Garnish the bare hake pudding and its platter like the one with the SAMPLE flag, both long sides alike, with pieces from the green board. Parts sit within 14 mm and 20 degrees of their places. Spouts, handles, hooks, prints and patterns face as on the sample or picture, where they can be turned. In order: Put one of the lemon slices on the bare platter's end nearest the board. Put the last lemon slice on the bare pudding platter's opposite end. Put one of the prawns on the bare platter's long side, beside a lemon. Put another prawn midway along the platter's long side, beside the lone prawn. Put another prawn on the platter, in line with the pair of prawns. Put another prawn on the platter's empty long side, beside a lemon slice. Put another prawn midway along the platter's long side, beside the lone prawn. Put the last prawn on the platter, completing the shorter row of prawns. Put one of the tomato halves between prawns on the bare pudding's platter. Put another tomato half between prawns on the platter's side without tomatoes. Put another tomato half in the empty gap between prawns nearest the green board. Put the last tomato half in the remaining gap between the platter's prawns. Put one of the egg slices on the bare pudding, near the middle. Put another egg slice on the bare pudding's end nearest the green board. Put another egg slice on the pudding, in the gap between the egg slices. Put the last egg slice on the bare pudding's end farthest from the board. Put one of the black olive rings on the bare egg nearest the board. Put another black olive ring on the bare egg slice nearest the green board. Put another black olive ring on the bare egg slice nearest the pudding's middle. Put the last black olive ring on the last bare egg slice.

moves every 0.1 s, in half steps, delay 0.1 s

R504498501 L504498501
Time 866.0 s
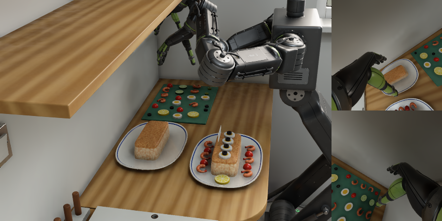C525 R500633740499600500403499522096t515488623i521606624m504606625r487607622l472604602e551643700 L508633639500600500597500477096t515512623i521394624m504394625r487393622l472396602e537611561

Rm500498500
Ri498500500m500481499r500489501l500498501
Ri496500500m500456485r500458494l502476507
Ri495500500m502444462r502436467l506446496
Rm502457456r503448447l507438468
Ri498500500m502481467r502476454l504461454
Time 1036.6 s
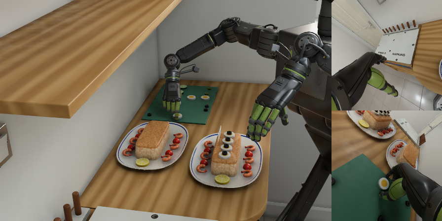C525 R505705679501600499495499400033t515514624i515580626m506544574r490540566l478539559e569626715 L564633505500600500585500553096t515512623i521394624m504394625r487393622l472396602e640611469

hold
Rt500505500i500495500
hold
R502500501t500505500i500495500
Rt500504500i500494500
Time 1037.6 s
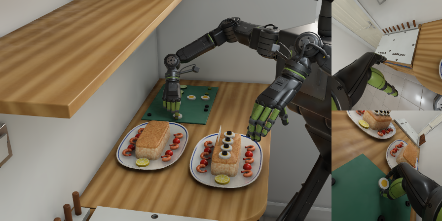C525 R505705679500600499495499400022t515521625i515572626m506544574r490540566l478539559e569626715 L565633505500600500585500553096t515512623i521394624m504394625r487393622l472396602e640611469

Rm500500498r500500498l501500498
Rt501504499m500500497
Rt501504499
R503494499
R503482499502500501500
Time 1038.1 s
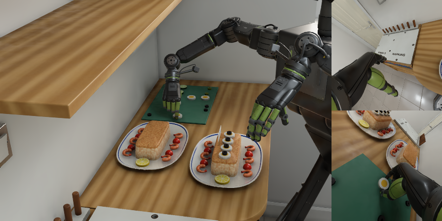C525 R505705679500600499495499400021t515521624i515571626m507544571r490540564l479539558e569626715 L565633505500600500585500553096t515512623i521394624m504394625r487393622l472396602e640611469

R498466493
R495448481
R489436461
R481430439500502500500
R473434421
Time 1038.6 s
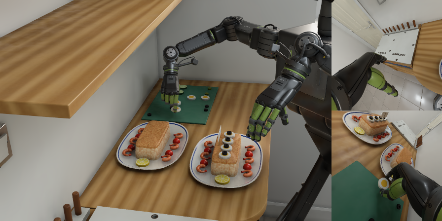C525 R503694673500600500495500400021t516521624i515571626m507544571r490540564l479539558e570625716 L565633505500600500585500553096t515512623i521394624m504394625r487393622l472396602e640611469

R469442409500502500500
R467456403500502500500
R466470401500502500500
R466482399500504500500
R465490396
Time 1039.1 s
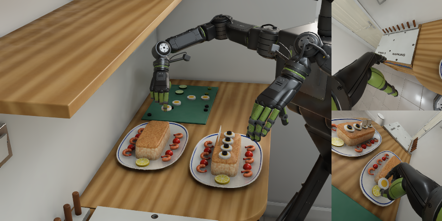C525 R494682648501600500493500400021t516521624i515571626m507544571r490540564l479539558e557622710 L564633505500600500585500553096t515512623i521394624m504394625r487393622l472396602e640611469

R465498396499502502500
R465502396499502502500
R469506402499502502500
R473508414499502502500e443486442 Le500502500
R479508432499502502500
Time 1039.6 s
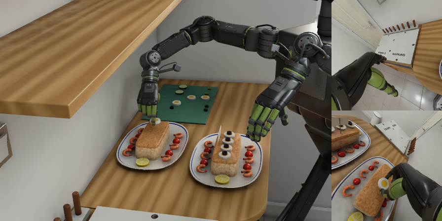C525 R484683621501600500491500400021t516521624i515571626m507544571r490540564l479539558e538619696 L564633505500600500585500553096t515512623i521394624m504394625r487393622l472396602e640611469

R485504451
R492504471
R498500489
R501498498
hold
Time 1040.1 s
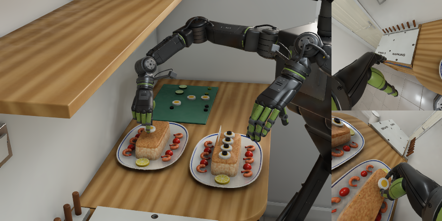C525 R480684612500600500490500401021t516521624i515571626m507544571r490540564l479539558e530617688 L564633505500600500585500553096t515512623i521394624m504394625r487393622l472396602e640611469

hold
R504500501
R505502504500498500500
R505504508500496500500
R505504510500494500500
R503506508500494500500
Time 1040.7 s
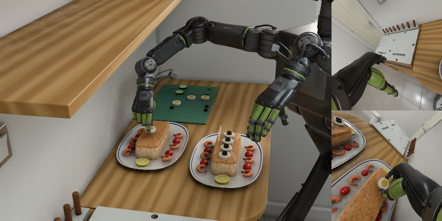C525 R480685613500600500492500400021t516521624i515571626m507544571r490540564l479539558e531618688 L564633505500600500585500553096t515512623i521394624m504394625r487393622l472396602e640611469

R502506505
R504508501
R502508501
R502510501
R502510501
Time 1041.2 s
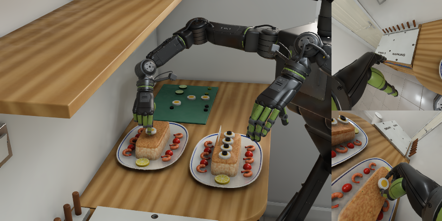C525 R480688614500600500494500400021t516521624i515571626m507544571r490540564l479539558e531619688 L564633505500600500585500553096t515512623i521394624m504394625r487393622l472396602e640611469

R504508500
R504508500
R503508499
R503508499
R502498501
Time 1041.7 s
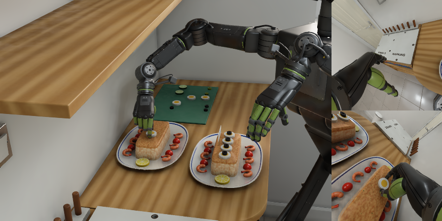C525 R480691614500600500494500400021t516521624i515570626m507544571r490540564l479539558e530620687 L565633505500600500585500553096t515512623i521394624m504394625r487393622l472396602e640611469

hold
hold
R503498499
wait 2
Rt501503500i500498500r500500499
Rt500501500i500499500
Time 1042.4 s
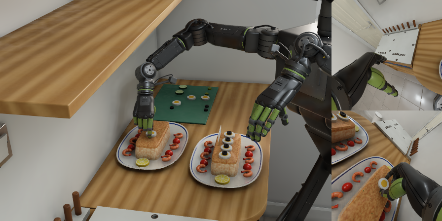C525 R480691614500600500494500400022t516520624i515570626m507544571r490540564l479539558e530620687 L565633505500600500585500553096t515512623i521394624m504394625r487393622l472396602e640611469

Rt500499500i500501500r500500501
Rt500497500i500503500r500500501
Rt500495500i500505500
Rt500494500i500509500m500500501r500500501l500500501
Rt500498500i500509500m500500502
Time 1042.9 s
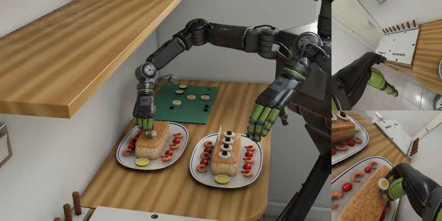C525 R480691614500600500494500400025t516517624i515572626m507544571r491540564l479539558e530620687 L564633505500600500585500553096t515512623i521394624m504394625r487393622l472396602e640611469

Ri500508499r500500501l500500502
R503496499m500500502
R503482503i500501500r499500501
R505466510i500497500
R515466534499498502500
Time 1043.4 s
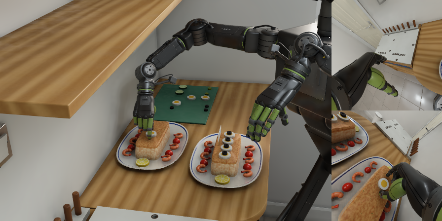C525 R481690614500600500494500400033t516515624i515582625m507544574r490540565l479539559e531619688 L564633505500600500585500553096t515512623i521394624m504394625r487393622l472396602e640611469

R526476561500496500500i500497500
R534486584500496500500
R536494595500496500500
R536498600500496500500
R537498598501496498500
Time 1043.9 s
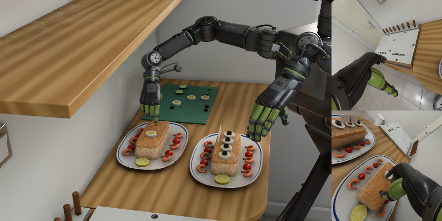C525 R487685631499600500497500400031t516515624i515578625m507544574r490540566l479539560e542620700 L565633505500600500585500553096t515512623i521394624m504394625r487393622l472396602e640611469

R538496596501494498500
R537496598500494500500
R539496599500496500500e564512533
R539498599501496498500e559512529
R537498598501496498500e553510523
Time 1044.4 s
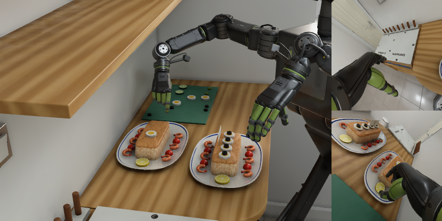C525 R497685658499600499501499400031t516515624i515578625m507544574r490540566l479539560e560622712 L564633505500600500585500553096t515512623i521394624m504394625r487393622l472396602e640611469

R537496598501496498500e555510519
R537496598500496500500
R537498598500494500500
R538498596503494499500
R535496597503496499500
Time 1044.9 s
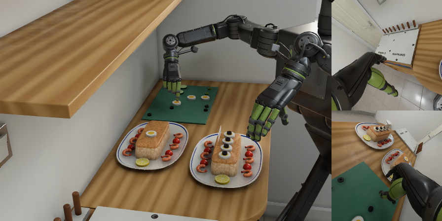C525 R507685685500600499506499400031t516515624i515578625m507544574r490540566l479539560e575624717 L565633505500600500585500553096t515512623i521394624m504394625r487393622l472396602e640611469

R537500598500496500500
R538506596500496500500
R535522593503496499500
R532538588503494499500
R528546573
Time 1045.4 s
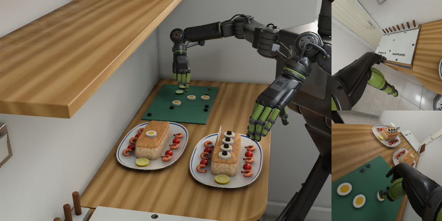C525 R517687712500600499509499400031t516515624i515578625m507544574r490540566l479539560e581625718 L565633505500600500585500553096t515512623i521394624m504394625r487393622l472396602e640611469

R521550557500496500500
R515542540
R511528526502498501500
R506514513
R503502503
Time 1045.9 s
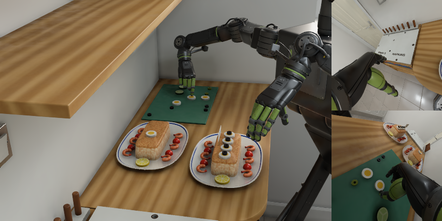C525 R522699726500600499513499401031t516515624i515578625m507544574r490540566l479539560e576627717 L565633505500600500585500553096t515512623i521394624m504394625r487393622l472396602e640611469

hold
hold
hold
R501502496
R501506496
R500508496
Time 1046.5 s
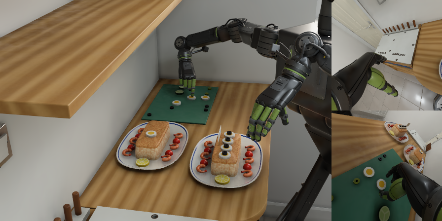C525 R523700727500600500513500401031t516515624i515578625m507544574r490540566l479539560e576628717 L565633505500600500585500553096t515512623i521394624m504394625r487393622l472396602e640611469

R499508497
R501510498
R501510498
R503508499
R503508499
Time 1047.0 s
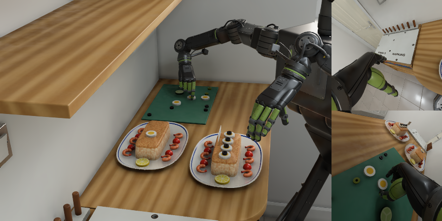C525 R522704726500600499513500401031t516515624i515578625m507544574r490540566l479539560e575629716 L565633505500600500585500553096t515512623i521394624m504394625r487393622l472396602e640611469

R503508499
R501508498
R500508500
R500506500
R501498498t499500500
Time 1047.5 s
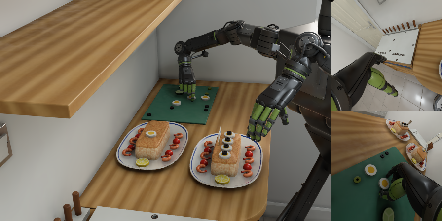C525 R522706726500600499513499401031t516515624i515578625m507544574r490540566l479539560e573630716 L565633505500600500585500553096t515512623i521394624m504394625r487393622l472396602e640611469

hold
hold
hold
R503498499
Ri499500500
Rt500505500i500495500
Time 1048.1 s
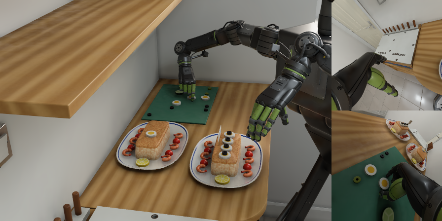C525 R522706726500600499513499401031t515515624i515578625m507544574r490540566l479539560e574630716 L565633505500600500585500553096t515512623i521394624m504394625r487393622l472396602e640611469

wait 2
Rt500504500i500496500
Rt500504500i500496500
Ri500496500
Rt500504500i500495500
Rt500502500i500498500l500500499
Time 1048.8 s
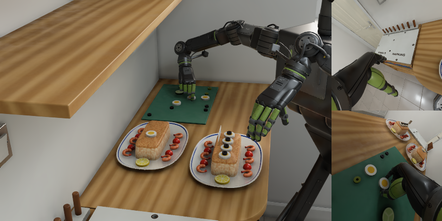C525 R522706726500600499513499401021t515522625i515573626m507544574r490540566l479539560e574630716 L565633505500600500585500553096t515512623i521394624m504394625r487393622l472396602e640611469

Rm500500498r500500498l500500498
hold
R500494500t500503499i501496499m500500497r500501498
R500484500
R498468493
R496452481
R490442464
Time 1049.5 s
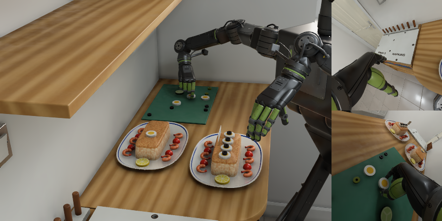C525 R522703726500600499513499401021t515522624i515572625m507544571r490541564l478539558e575628717 L565633505500600500585500553096t515512623i521394624m504394625r487393622l472396602e640611469

R479438438
R468442417
R465448407
R464456405
R463466402
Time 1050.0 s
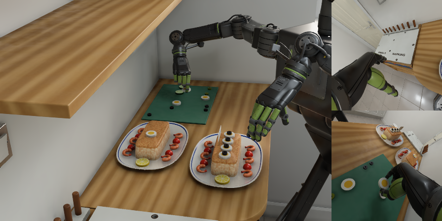C525 R515688709500600500513500401021t515522624i515572625m507544571r490541564l478539558e579624718 L565633505500600500585500553096t515512623i521394624m504394625r487393622l472396602e640611469

R462474399
R462482399500502500500
R462488399
R461492397
R461496397
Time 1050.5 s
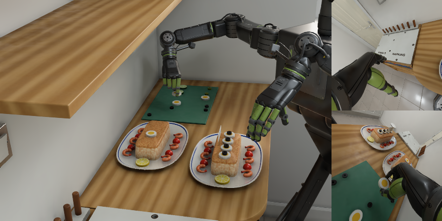C525 R504682682500600500512500401021t515522624i515572625m507544571r490541564l478539558e570622716 L565633505500600500585500553096t515512623i521394624m504394625r487393622l472396602e640611469

R463498398
R463500398
R463502398
R467506403
R469508413
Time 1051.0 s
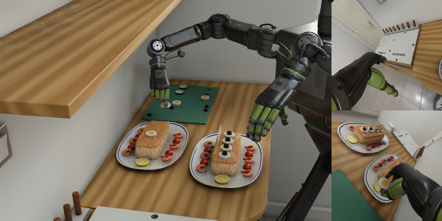C525 R493682655501600500512500401021t515522624i515572625m507544571r490541564l478539558e553620708 L564633505500600500585500553096t515512623i521394624m504394625r487393622l472396602e640611469

R475508430
R483508450
R491504469
R497500486
hold
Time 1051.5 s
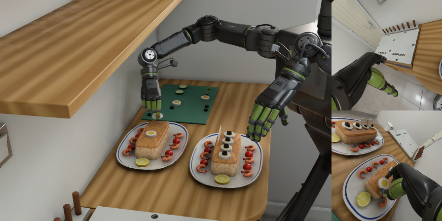C525 R486685638501600500512500401021t515522624i515572625m507544571r490541564l478539558e541619699 L564633505500600500585500553096t515512623i521394624m504394625r487393622l472396602e640611469

hold
Rt501504500i499497500r500500499l501501499
hold
hold
R504504501
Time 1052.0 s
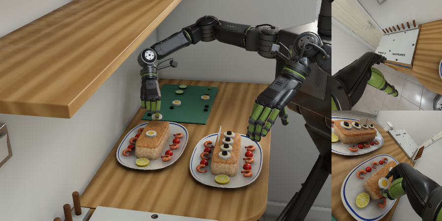C525 R486685637500600500512500401021t516522625i514573625m507544571r490541563l479540557e541619699 L564633505500600500585500553096t515512623i521394624m504394625r487393622l472396602e640611469

R503508503
R503508503
R504508501
R503508499
R503508499
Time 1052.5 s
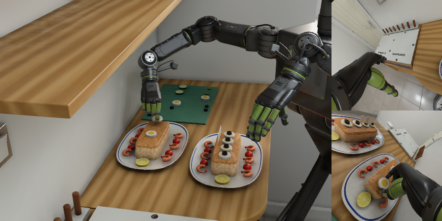C525 R486687638500600500512500401021t516522625i514573626m507544571r490541563l479540557e541620699 L564633505500600500585500553096t515512623i521394624m504394625r487393622l472396602e640611469

R502510501
R502510501
R503508499
R504508500
R504508500t499503499i501496499
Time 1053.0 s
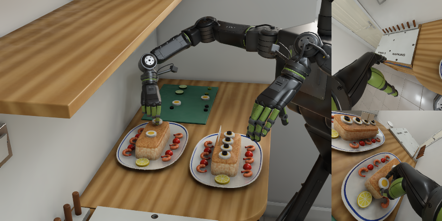C525 R486690638500600500512500401021t516522625i514573626m507544571r490541563l479540557e540620698 L564633505500600500585500553096t515512623i521394624m504394625r487393622l472396602e640611469

R503508499
R503496499
R504496501
hold
hold
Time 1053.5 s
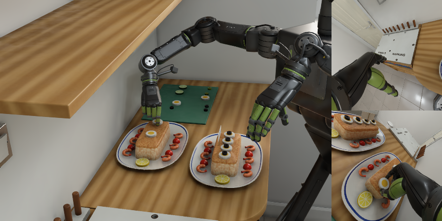C525 R486691638500600500512500401021t515522624i515572625m507544571r490541563l479540557e540620698 L564633505500600500585500553096t515512623i521394624m504394625r487393622l472396602e640611469

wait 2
Rt500503500i500498500
Rt500501500i500499500
Rt500499500i500501500
Rt500497500i500503500
Rt500495500i500505500
hold
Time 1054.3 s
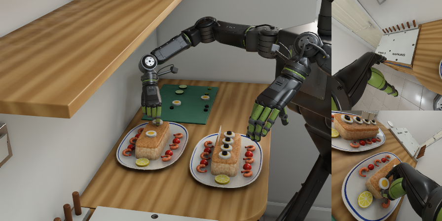C525 R486691638500600500512500401024t515520624i515574625m507544571r490541563l479540557e540620698 L564633505500600500585500553096t515512623i521394624m504394625r487393622l472396602e640611469

Rt500496500m500500502r500500502l500500501
Rl500500502
R503494499i500501500m500500503r500500502
R503480503r500500502
R506466513l500499501
R513468539499498504500
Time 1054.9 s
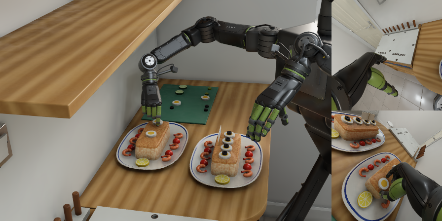C525 R486690638500600500512500401030t515515624i515578625m507544574r490541565l479540559e541620699 L564633505500600500585500553096t515512623i521394624m504394625r487393622l472396602e640611469

R521478568498496506500
R527488592498494506500
R529494601500492506500
R530496606500492506500
R530496604500494504500
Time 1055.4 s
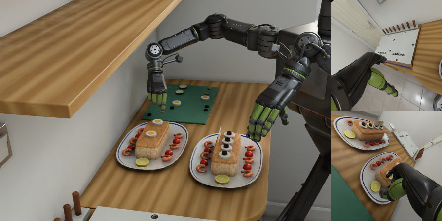C525 R491685657495600499516499401030t515515624i515578625m507544574r490541566l478539560e553620708 L565633505500600500585500553096t515512623i521394624m504394625r487393622l472396602e640611469

R529496603500494504500
R529498603498492506500e544504519
R530502606498492506500e539508515
R530506606500494506500
R528520599500494506500
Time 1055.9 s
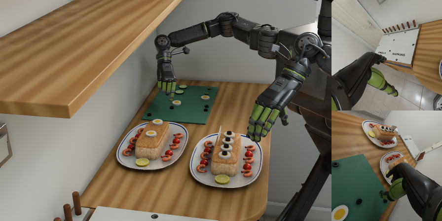C525 R499685686490599497523499403030t515515624i515578625m507544574r490541566l478539560e566620714 L565633505500600500585500553096t515512623i521394624m504394625r487393622l472396602e640611469

R527536592500492506500
R522546577500494506500
R517550562500494504500
R513542544500496504500
R509528527
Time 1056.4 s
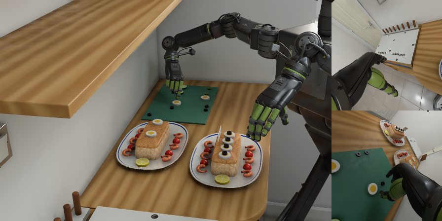C525 R505696709485599495528499404030t515515624i515578625m507544574r490541566l478539560e567621715 L565633505500600500585500553096t515512623i521394624m504394625r487393622l472396602e640611469

R506512513499498502500
R503502503500498500500
hold
hold
hold
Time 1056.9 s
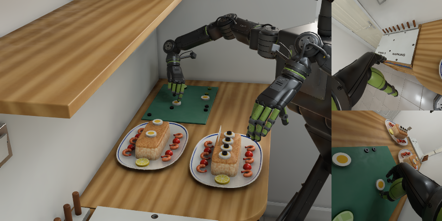C525 R506700713483598494530499404030t515515624i515578625m507544574r490541566l478539560e565622714 L565633505500600500585500553096t515512623i521394624m504394625r487393622l472396602e640611469

R501502498
R498506499
R498508499
R500508500
R501508498
R501510498
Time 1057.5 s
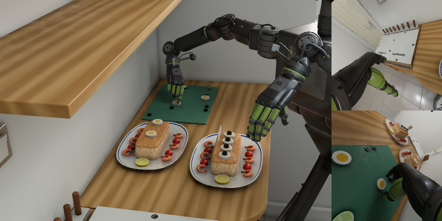C525 R505702713484598494530499404030t515515624i515578625m507544574r490541566l478539560e564622713 L565633505500600500585500553096t515512623i521394624m504394625r487393622l472396602e640611469

R501508498
R503508499
R503508499
R503508499
R502508501
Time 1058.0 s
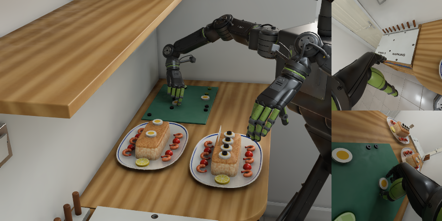C525 R505705713484598494530499404030t515515624i515578625m507544574r490541566l478539560e562623713 L565633505500600500585500553096t515512623i521394624m504394625r487393622l472396602e640611469

R503498499
Rt501500500
hold
hold
hold
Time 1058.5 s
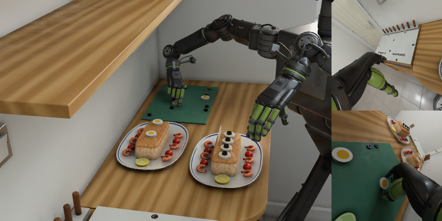C525 R505706713483598494530499404030t515515624i515578625m507544574r490541566l478539560e561623712 L565633505500600500585500553096t515512623i521394624m504394625r487393622l472396602e640611469

hold
Rt500503500i500497500
Rt500505500i500495500
hold
Rt500504500i500495500
Rt500504500i500495500
hold
